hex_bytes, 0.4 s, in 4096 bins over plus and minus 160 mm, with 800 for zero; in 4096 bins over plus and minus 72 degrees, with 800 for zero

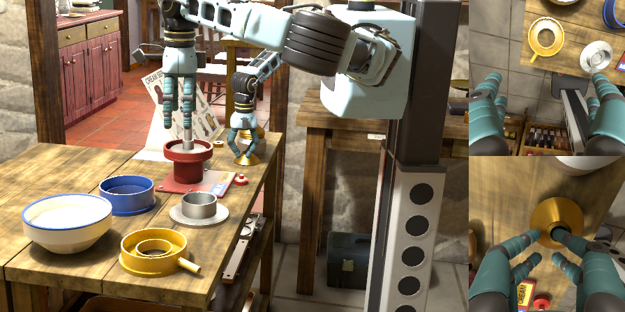R 40 593 1750, 0 100 0, 100 0 5, 14, tips 19 -15 131, 19 15 131, -19 14 131, -19 -15 131. L -99 303 1125, 0 100 0, 0 0 100, 112, tips 19 66 131, 19 -66 131, -19 -66 131, -19 66 131. Base. Camera 631, 1 33 94, 100 -2 0

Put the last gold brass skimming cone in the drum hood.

7FE80A80F800800800DF2800800800800800800800800800800800800800800800800800800000800800800800800800800800800800800800800800800
